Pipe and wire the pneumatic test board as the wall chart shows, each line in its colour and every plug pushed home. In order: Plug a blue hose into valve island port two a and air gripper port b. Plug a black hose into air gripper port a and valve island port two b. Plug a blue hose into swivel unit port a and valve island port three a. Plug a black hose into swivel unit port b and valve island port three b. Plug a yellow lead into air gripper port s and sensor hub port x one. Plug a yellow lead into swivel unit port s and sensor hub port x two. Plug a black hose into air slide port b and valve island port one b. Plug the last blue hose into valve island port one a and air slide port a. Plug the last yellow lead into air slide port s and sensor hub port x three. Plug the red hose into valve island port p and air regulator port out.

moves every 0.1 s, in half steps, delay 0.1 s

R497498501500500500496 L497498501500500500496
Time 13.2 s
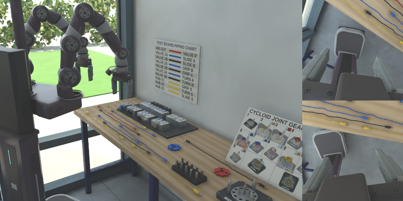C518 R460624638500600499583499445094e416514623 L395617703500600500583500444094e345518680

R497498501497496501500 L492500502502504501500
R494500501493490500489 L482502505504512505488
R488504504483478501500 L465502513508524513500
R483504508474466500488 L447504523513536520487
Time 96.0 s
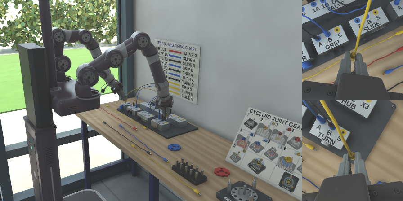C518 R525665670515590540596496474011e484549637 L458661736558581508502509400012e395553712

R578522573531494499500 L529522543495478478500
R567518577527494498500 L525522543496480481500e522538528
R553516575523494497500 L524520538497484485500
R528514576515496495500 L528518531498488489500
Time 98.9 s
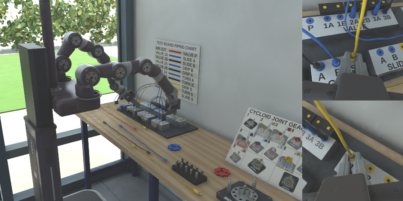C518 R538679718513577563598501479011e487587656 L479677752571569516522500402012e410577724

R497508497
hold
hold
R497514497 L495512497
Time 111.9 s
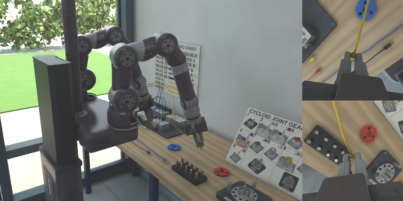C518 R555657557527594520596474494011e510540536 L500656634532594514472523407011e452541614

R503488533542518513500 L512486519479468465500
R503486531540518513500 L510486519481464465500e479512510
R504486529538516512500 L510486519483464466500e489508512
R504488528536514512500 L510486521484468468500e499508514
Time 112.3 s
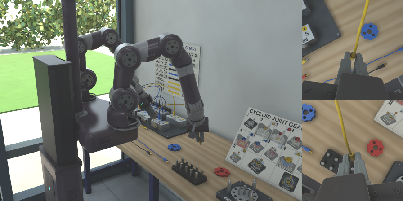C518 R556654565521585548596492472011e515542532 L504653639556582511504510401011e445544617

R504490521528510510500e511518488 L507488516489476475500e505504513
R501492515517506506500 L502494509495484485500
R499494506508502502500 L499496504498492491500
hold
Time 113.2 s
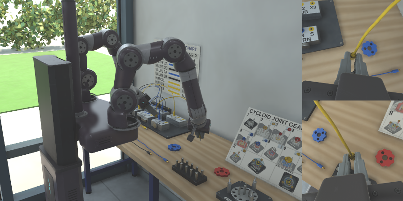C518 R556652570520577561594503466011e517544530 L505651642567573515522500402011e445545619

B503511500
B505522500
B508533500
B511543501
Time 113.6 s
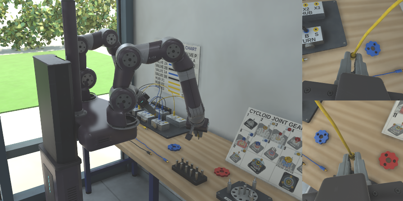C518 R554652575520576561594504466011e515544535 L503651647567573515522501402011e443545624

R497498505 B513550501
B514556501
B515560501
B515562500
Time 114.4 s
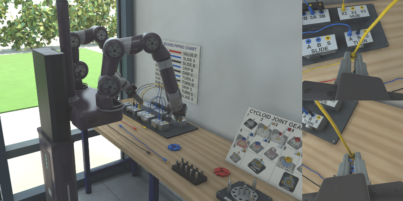C518 R535652624520577561594503466012e497544581 L484651696567573515522500402011e425545670

B509538500
B506526500
B504515500
hold
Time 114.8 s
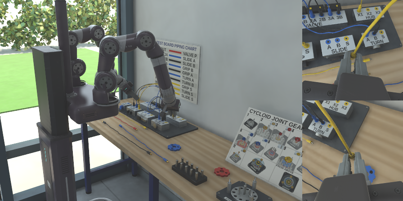C518 R529652639520577561594503466012e491544597 L478651711567573515522500402011e418545686

hold
hold
hold
hold
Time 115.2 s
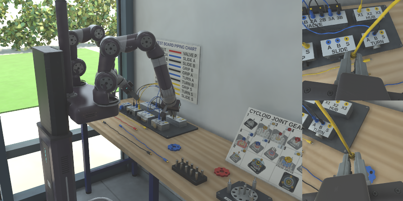C518 R530652638519577561594503466012e490544599 L478651710567573515522500402011e418545687

hold
hold
hold
R493504513500498500500 L502502490
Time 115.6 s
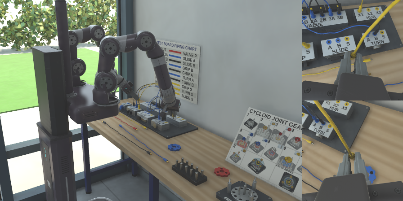C518 R530652639519577561594503466012e491544599 L478651711567573515522500402011e418545687

R486512534500494500500 L505508479e514504493
R478524561500492500500 L510516463e529508490
R470534581502488500500 L518524449e544510485
R471536594502486500500 L523528444500502500500
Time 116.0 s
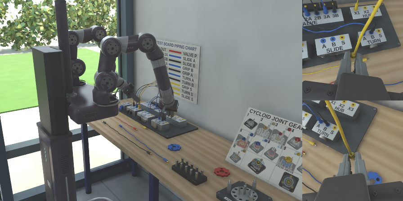C518 R527657648516577562596503471012e491547604 L480654704567573515522500403011e421546686

R479536596502488500500 L529528443
R502532591502492500500 L542526450
R531528583502494500500 L556526459
R555526576 L569524466
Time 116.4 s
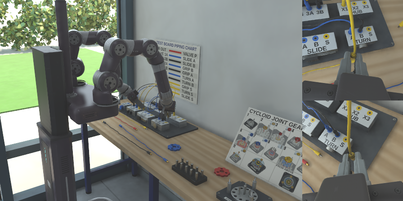C518 R526665669510577563598504479012e493556617 L489660693566573515522500402011e430551680

R568524574 L576524472
R569522575 L575524476
R563518575 L574522481
R540514577 L568520490
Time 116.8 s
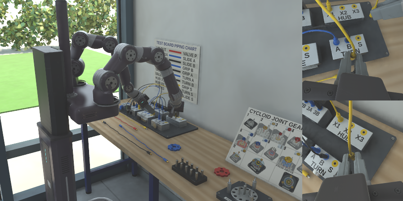C518 R540671685509577563598505480012e501567627 L506666687566573515522500402011e440559675

R522510577 L559518501
R507508577 L552516507
R500506572 L545516510
R497504552 L532512511
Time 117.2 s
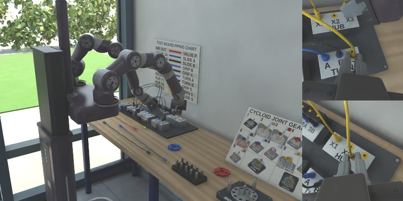C518 R545674704510577563598505480012e503577639 L520672687566573514521500402011e449569675

R497502534 L521504509
R498498516502500498500 L509498504
hold
hold
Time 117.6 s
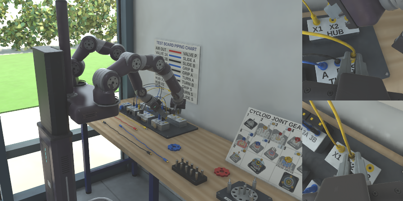C518 R545675709510576564598504480012e502579641 L523673689567573514521500402011e450570676

hold
R500508502497500495500 L500508498502500500500
R500518502495500493500 L501518496
R500518502 L498518498
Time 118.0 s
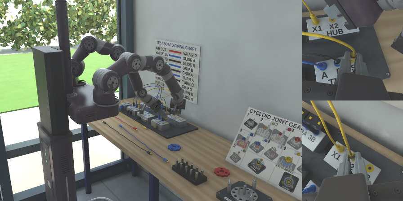C518 R545676709511577563598502480012e502580641 L523674688566573515521500402011e450571675

R498514500 L498514498
R497514497 L496514499
R497514497 L496512499
L496510499
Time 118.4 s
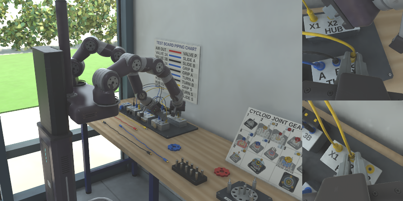C518 R545679709513577563598500480012e502583642 L524677688567573515521501402011e452575675

R497508497498500500500 L496508499
hold
hold
R497514495 L494514499
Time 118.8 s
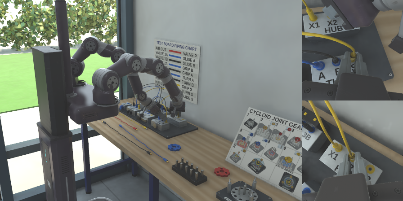C518 R545680709513577563598500480012e502584642 L523678688567572515521501402011e452575675

R497524493 L492522498
R498528491 L492526500
R496530491 L492528500
R495524493 L494522501
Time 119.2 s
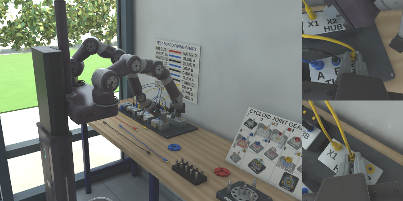C518 R545681709513575564598500480012e502586642 L523679688568571515521501402011e452577675

R497522495 L494520501
R497514497 L496512501
R497504497 L498502502
R497502497 L498500502
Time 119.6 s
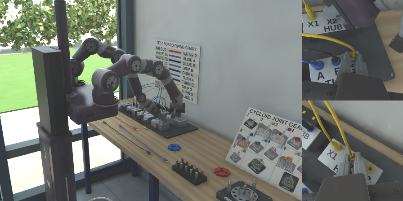C518 R545681709513576564598500480012e502586642 L523679688568572515521500402011e452578675

hold
hold
R497502497498500500510 L498500500500500500510
R498502498498500500507 L498500500500500500508
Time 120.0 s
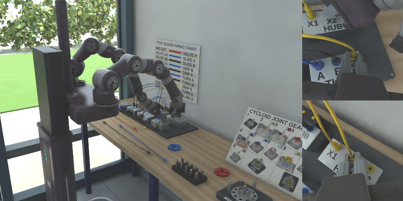C518 R545681709513577563598500480017e502585642 L523679688567573515521500402014e452577675

hold
hold
R495490495 L494492499
R494480490 L488480497
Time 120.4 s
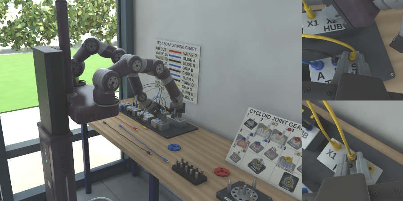C518 R545681708513577562598500480019e502584642 L523679688567573515521500402019e452576675

R497464477 L479464495500502502500
R499448459 L467452491499510504500
R504448437 L462454487502522509500
R514460419 L458468487505534513500
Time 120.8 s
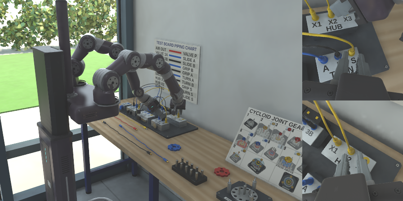C518 R545672700514577562598499480019e502573636 L517670686565575510513502401019e447566676

R516472411498500502500 L458480487510540519500
R508480410494500501500 L455488490514542520500
R485482411487498501500e493458457 L452492495518544520504
R457480415479498502500 L448498503522546521500
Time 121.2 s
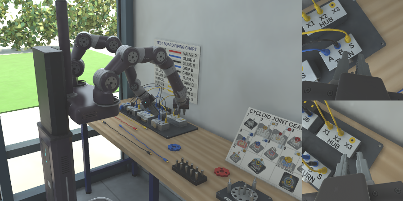C518 R547667683513579560598499479019e504566628 L509667684557582500485510402019e444560678

R436480418473498500500 L444502510524544522505
R425480422471496502500 L439506517525540524500
R421482423469494501503 L427508523526532528508
R421484421467492499500 L412510530529522535500
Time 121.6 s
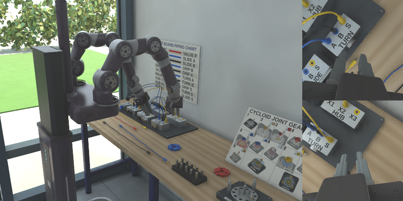C518 R534662665512589545598496482019e497553622 L496668687542591501453522415036e443554680

R427490422464490496510 L398512535531512538508
R435498422459486491500 L391510537530502539500
R442508422456484488521e489480512 L389510539530494539505e481504485
R449512423452482487500e491488514 L389510541532494542500e494508489
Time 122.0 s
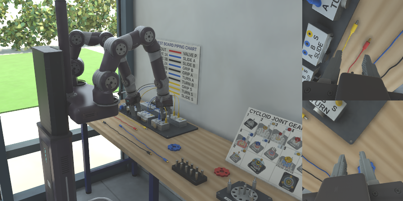C518 R519661648514597521599487493039e489541621 L474670695516597519441525423049e435553678

R455514425450478487509 L389510541531498544500e500516490
R439522405437472490500 L387512540530502548500
R436522408438472492500 L387510538530506548500
R453526424448474495500 L392506535528510547500
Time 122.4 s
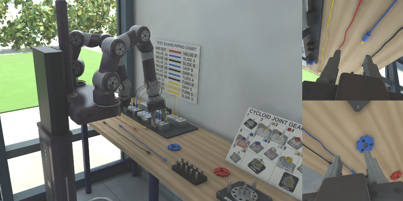C518 R510664632523597489597479516049e483541625 L450673704485590540434521428049e434556676

R458534429449474497500 L398506535526514549500
R461536436451472497500 L404506534522516548500
R464534439455472498500 L418504529518514541500
R466532441457472499500 L438502521513510532500
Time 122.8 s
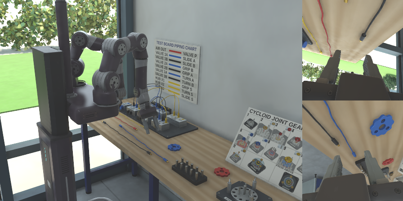C518 R501672617530587460590488542049e480551635 L429675711462572557422507438049e438565675

R470526452463474500500 L461502512510506521500
R480516469475482501500 L481500504
R490508481488492499500
R496504491496496499500
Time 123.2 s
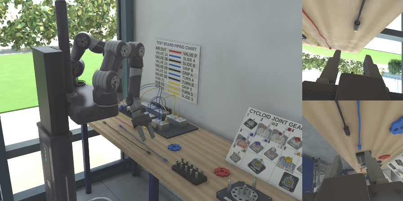C518 R496677609538576447582500557049e476563645 L422675713455564562419500442049e440570675

R497500497
R498498500
L498500500
hold
hold
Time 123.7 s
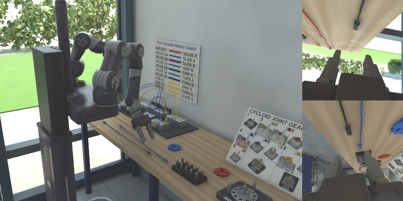C518 R496677608539575446581500558049e476565645 L422676713455564562419501442049e440570675

R496500499
Re527508545 L498500500
hold
R498500498
hold
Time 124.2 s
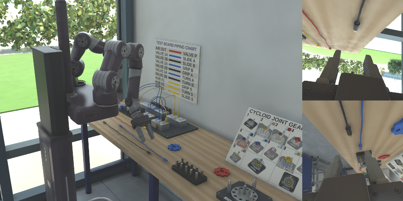C518 R495677608539575446581500558049e476565645 L422676714455564562419501442049e440571675

R498500498500500500467 L500500498500500500467
R498506500 L500508498
R498516500 L498516500
R500524498 L500524500500498500500
